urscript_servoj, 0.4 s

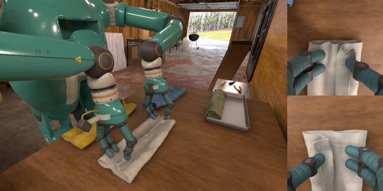R joints 70 57 -76 119 60 -77 -99, 417 -162 835, 23 0 -97, -97 0 -23, 30, tips 0 -24 145, 12 23 147, -12 23 147. L joints 83 43 -87 112 -118 75 92, 421 66 834, 24 -1 -97, 97 0 24, 30, tips 0 24 146, 12 -23 147, -12 -23 147. Torso joints 481. Base. Camera 624 -394 1138, -47 78 -41, 85 53 3
servoj([1.2286, 0.9979, -1.3214, 2.0813, 1.0443, -1.3522, -1.7336]) # right
rq_move(195) # right
set_thumb([0.000, -0.024, 0.145]) # right
set_index([0.012, 0.023, 0.147]) # right
set_middle([-0.012, 0.023, 0.147]) # right
servoj([1.4542, 0.7422, -1.5157, 1.9575, -2.0601, 1.3011, 1.6136]) # left
rq_move(195) # left
set_thumb([0.000, 0.024, 0.146]) # left
set_index([0.012, -0.023, 0.147]) # left
set_middle([-0.012, -0.023, 0.147]) # left
set_torso([0.481])
set_base([0.000, 0.000, 0.0000])

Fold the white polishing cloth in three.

servoj([1.2490, 1.0161, -1.3053, 2.1109, 1.0753, -1.3737, -1.7275]) # right
servoj([1.4802, 0.7562, -1.5043, 1.9870, -2.0310, 1.3189, 1.6235]) # left
rq_move(194) # left
